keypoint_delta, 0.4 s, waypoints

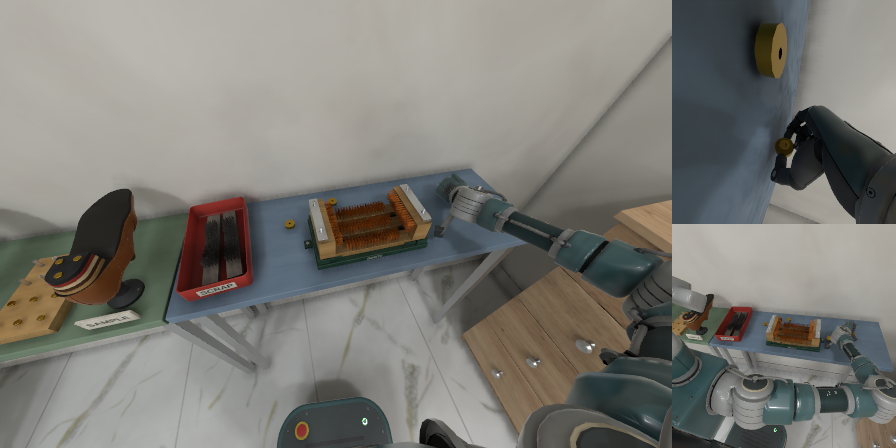R 389 489 551, 70 58 42, -51 0 86, 14, tips 17 25 106, 18 65 108, 7 44 68, -10 41 60, -21 41 54. Base. Camera 1299, 0 75 66, 100 0 0

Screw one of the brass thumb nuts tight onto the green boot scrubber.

R498500499498500504503500496t500501499i500498499m500500499r500500500l500500500 B500500500
